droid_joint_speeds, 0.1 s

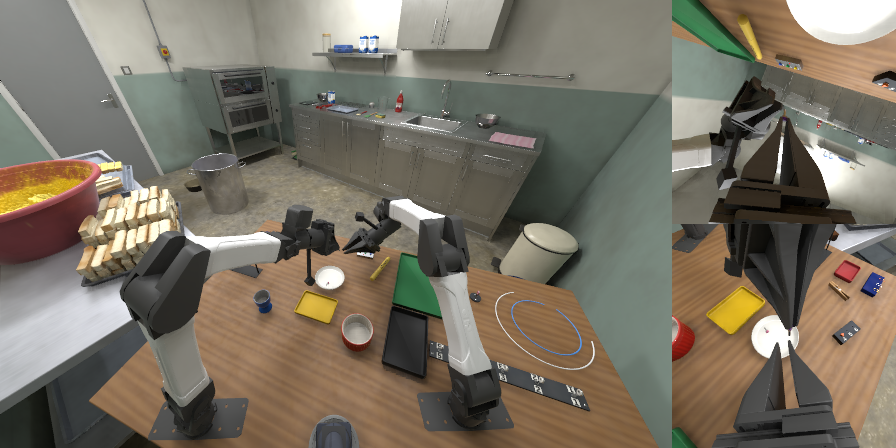R joints 12 49 59 74 38 72, 470 -50 967, -18 77 -61, 90 38 22, 12. L joints 32 13 110 -7 74 5, 465 -15 982, 58 -69 -43, 68 70 -21, 6. Camera -74 -2 1508, 79 -2 -62, -2 -100 0

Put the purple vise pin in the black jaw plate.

[0.03, -0.01, -0.52, 0.07, 0.36, -1.49, 0.84, -0.02, 0.07, -0.13, 0.20, 0.10, 0.00, 1.00]
